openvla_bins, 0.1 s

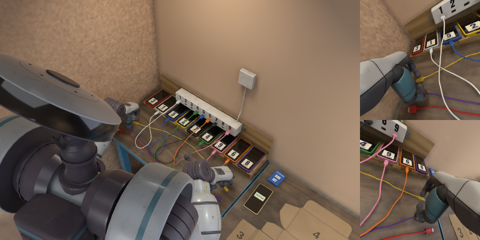R 173 291 1304, 5 68 73, 93 -30 22, 13, tips 24 34 133, 26 82 135, 9 54 92. L -242 13 1572, 2 66 75, -31 72 -62, 12, tips 24 -35 133, 26 -79 135, 9 -54 93. Base. Camera 1177, -1 -69 -72

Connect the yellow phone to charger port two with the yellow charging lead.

129 128 128 130 128 129 15 128 130 128 128 126 128 128 128 128 128 128 128 129 127 127 22 128 127 128 128 128 128 128 128 128 128 128 128
